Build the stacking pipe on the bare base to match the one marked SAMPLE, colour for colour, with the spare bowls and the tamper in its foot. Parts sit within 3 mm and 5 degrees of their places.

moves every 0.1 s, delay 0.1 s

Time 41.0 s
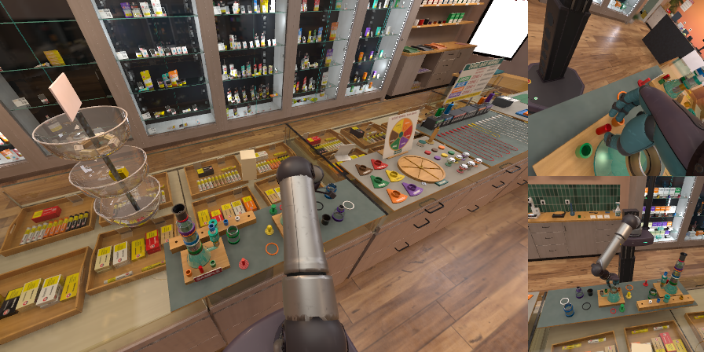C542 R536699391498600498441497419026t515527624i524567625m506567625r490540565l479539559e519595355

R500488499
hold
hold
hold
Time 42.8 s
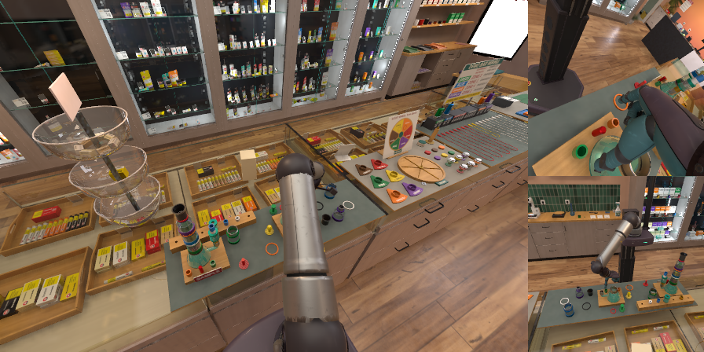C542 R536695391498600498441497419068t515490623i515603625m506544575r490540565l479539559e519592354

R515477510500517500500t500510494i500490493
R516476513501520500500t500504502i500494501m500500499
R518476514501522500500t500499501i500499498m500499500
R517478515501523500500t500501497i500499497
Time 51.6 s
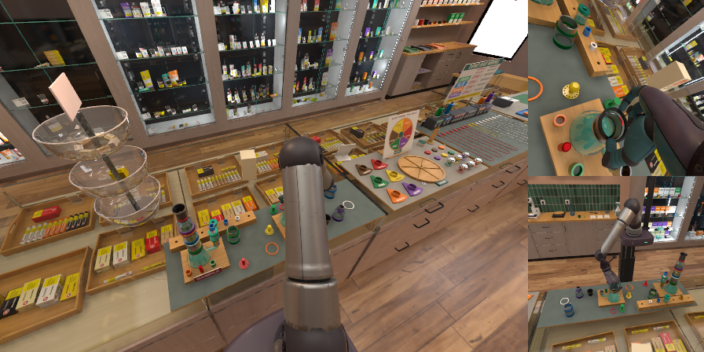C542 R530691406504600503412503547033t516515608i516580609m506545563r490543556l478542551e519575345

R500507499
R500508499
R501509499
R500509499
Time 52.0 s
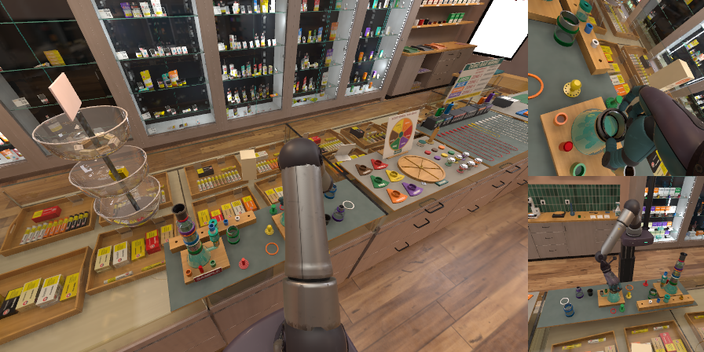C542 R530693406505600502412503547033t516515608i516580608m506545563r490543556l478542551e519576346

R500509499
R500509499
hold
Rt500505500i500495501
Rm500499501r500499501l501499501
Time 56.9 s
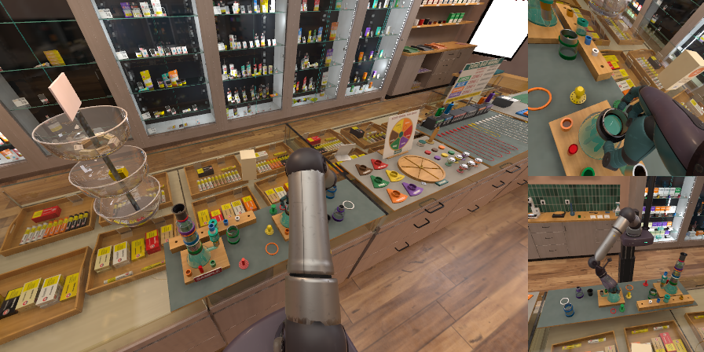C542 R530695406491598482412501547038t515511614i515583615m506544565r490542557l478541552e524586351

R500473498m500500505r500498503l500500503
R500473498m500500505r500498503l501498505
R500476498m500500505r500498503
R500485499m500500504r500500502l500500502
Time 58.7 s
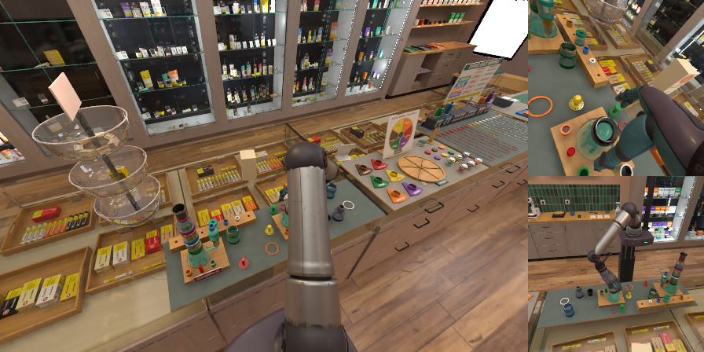C542 R530684406491598482412501547096t516488623i524606624m506600625r490540566l479539559e523580348

hold
R493499491501499500500t500509501i500491501m500488500
R485499482501497500500t500511501i500488501m500488500
R472499469502494499500t500514501i500487501m500489500
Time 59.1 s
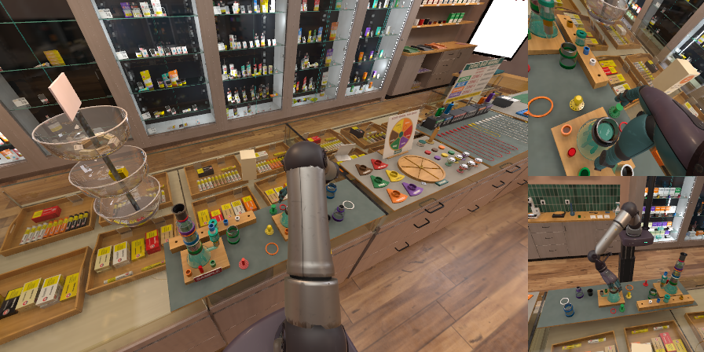C542 R529684405491598483411501547093t515493624i524601625m507600626r490540566l479539559e522579348

R462499460503492498500t500512500i500489500m500489500
R453501453504488498500t499512500i500488500m500488500e477471478
R449503451505486498500t499512500i500489500m500488500
R448505450506483498500t500512500i500489500m500488500
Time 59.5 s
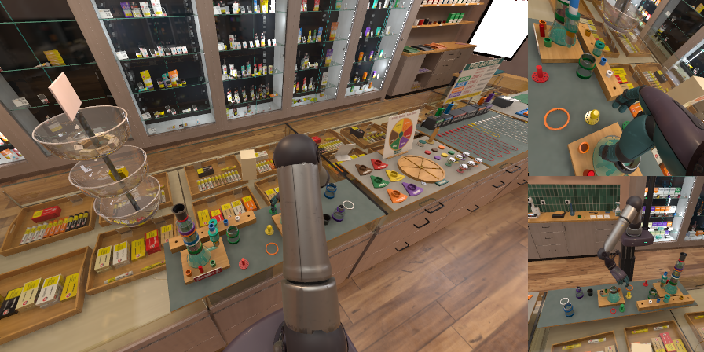C542 R517684393495599486407501538062t515508624i524585626m507586626r490540566l479539559e516571343

R447507451506482499500t500511500i500488500m500488500
R447508450506480499500t500509500i500489500m500489500
R448510450505479499500t500508500i500494500m500494500
R450511448505479499500t500502500i500496500m500496500
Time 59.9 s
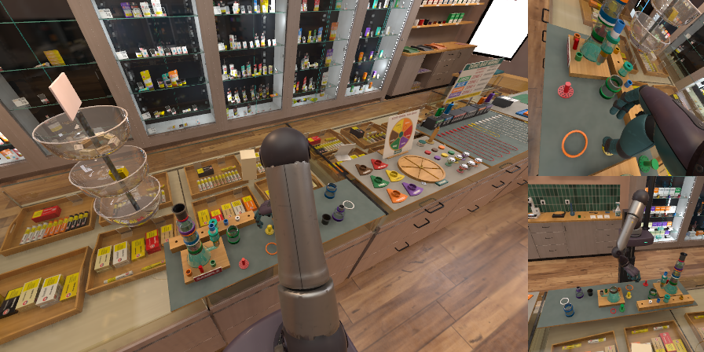C542 R499687377499600492402500517036t515520625i524571626m507572626r490540566l479539559e509564336

R452512448505479500500i500499500
R456515448505481501500t500503499i500496499m500497499r500500499
R461517453504483501500t500502500i500499500m500500499r499500500
R471518464503487501500
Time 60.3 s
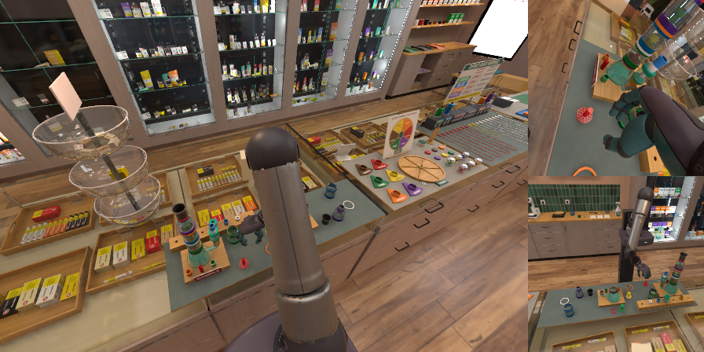C542 R484691361500600498400500494030t515523624i524568625m507568625r490540566l479539559e502561331

R482517476502491500500i500501500m500501500
R491512488501495500500i500501500
R497506494
hold
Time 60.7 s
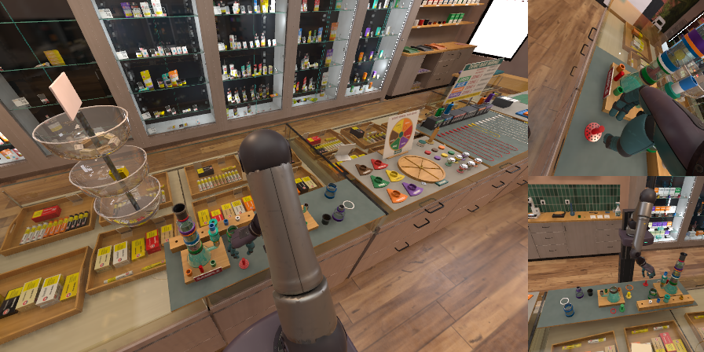C542 R477697353500600500401500484030t515524625i524569625m507569625r490540566l478539559e499562331

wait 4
R502500500
hold
hold
hold
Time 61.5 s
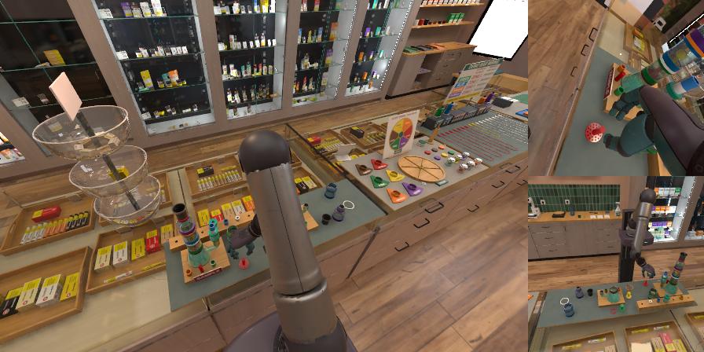C542 R477697353500600500401500484030t515524625i524569625m507569625r490540566l478539559e499563332

hold
R501504499
R501510499
R501518500500500501500
R501522500
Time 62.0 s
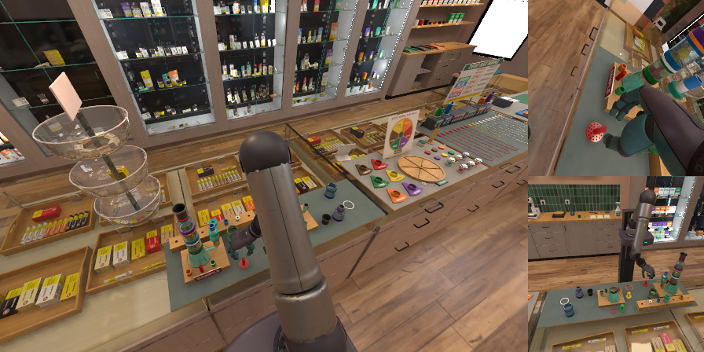C542 R477699353500600500401500484030t515524625i524569625m507569625r490540566l478539559e499564333

R501524499e503519518
R501522499t500506500i500495500m500496500e503518517
R501518499
R501512499i500495500m500496500
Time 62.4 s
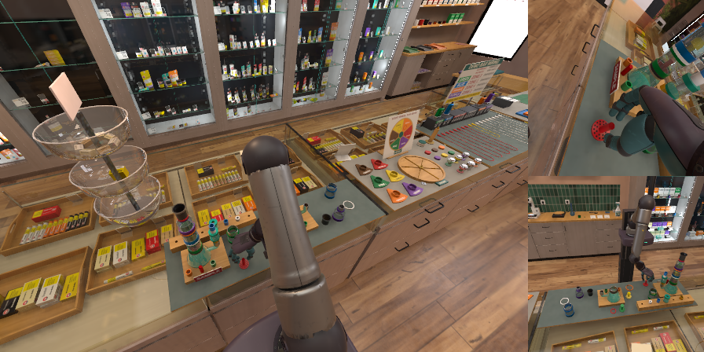C542 R477707353500600500401500483026t515527625i524567626m507568625r490540566l478539559e499570338

R500507499t500505500i500494500m500496500
Rt500504500i500495500m500496500
Rt500505500i500494500m500496500
Rt500505500i500494500m500495500
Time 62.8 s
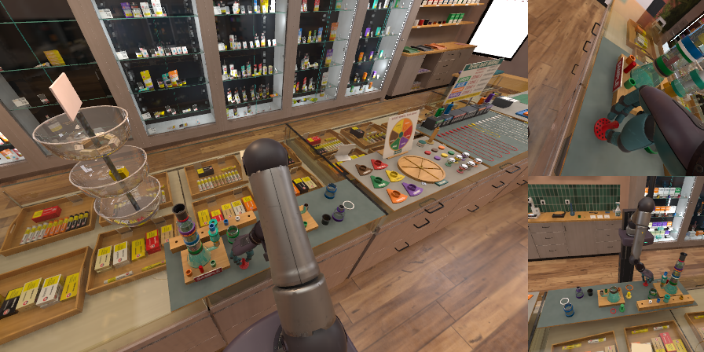C542 R477710353500600500401500484014t515533625i524560626m507563625r490540566l478539559e499573341

Rt500505500i500494500m500495500
Rt500505500i500494500m500495500
Rt500500499i500499499m500495500
Rt500504499i499497499m500499500
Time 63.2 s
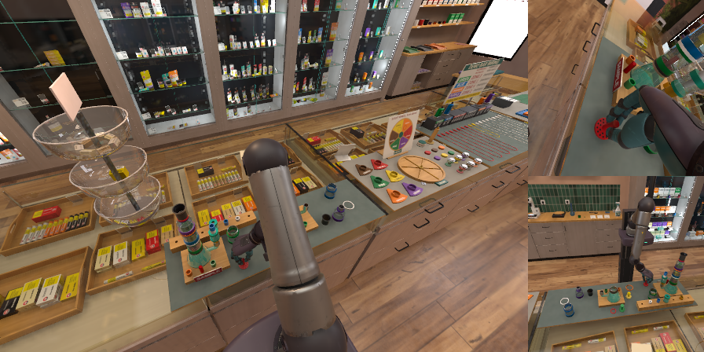C542 R477710353500600500401500484006t515535625i524556626m507558626r490540566l478539559e499573341

Rt501509497i499496498m499498498r500500499l501500499
Rt501512497i499495499r500500497l501500497
R502495500t501510497m500497498
R502487500r500500497
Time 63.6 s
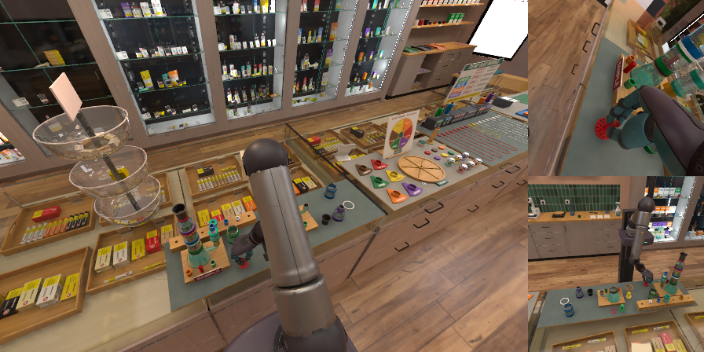C542 R477710353500600500401500484005t515537624i524555626m506558625r490540564l479539558e499573341

R508476506500501500500i498494498r500500497l501500498
R517468515l501500498
R528464526500502500500r500500497l500500498
R537464535500503500500r500501497l500500498
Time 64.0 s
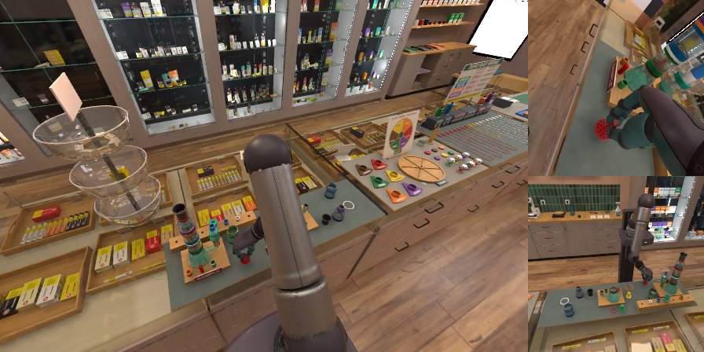C542 R480702356499600500401499484005t515537624i524555626m507558625r490540561l479539555e500568337

R543465541500504500500
R546468543500505499500m499495498r500501498l500501498
R547468544500506499500t502510497r500501498
R547469543500507499500l500501498
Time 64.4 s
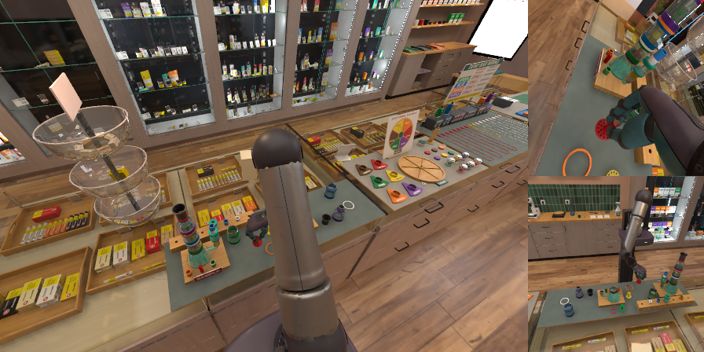C542 R493691370500600500401500489004t515537624i524555626m506558625r490540558l478540553e505564335

R547469544500507500500
R547471544500508500500r500501499l500501499
R548475545500508500500i499493497
R549480547500508500500r500501499
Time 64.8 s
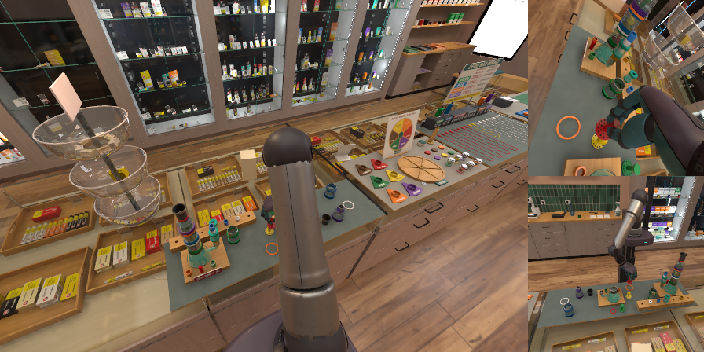C542 R509681385500600500400500497004t515537624i524555626m506558625r490541557l478541551e510564336

R548486547500508500500t501511496m500495498r500501499e524520518
R546493546500508500500i498495498e526524520
R539500538500507500500t501512496
R528507527m500494497
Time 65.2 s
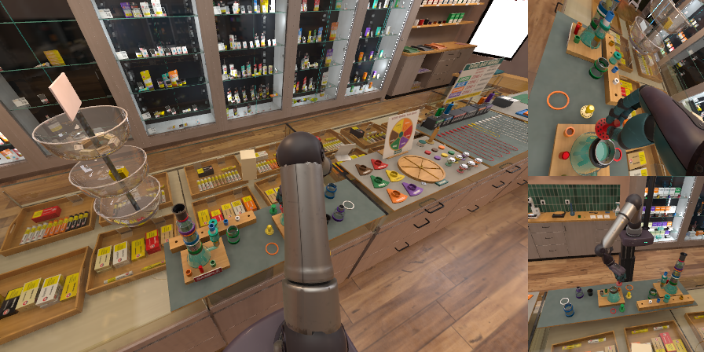C542 R524677400500600500400500507003t515538624i524553625m506558625r490542556l478542551e518569341

R516509515501503499500
R507507506
hold
hold
